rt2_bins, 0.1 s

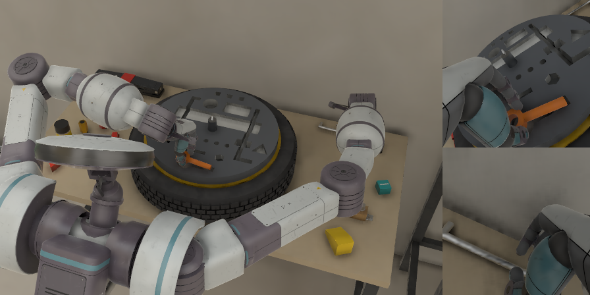R 1032 -513 28, 0 0 -100, 99 -15 0, 12, tips 24 36 133, 26 81 135, 8 54 93. L 563 -33 197, 0 -1 -100, -100 0 0, 30, tips 22 -32 153, 30 -80 154, 5 -85 155. Base. Camera -501 -511 1359, 68 23 -70, 32 -95 0

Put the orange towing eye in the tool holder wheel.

0 128 128 128 128 128 128 230 128 128 128 128 128 128 128 128 128 128 127 127 128 128 131 223 128 128 128 128 128 128 128 128 128 128 128 128
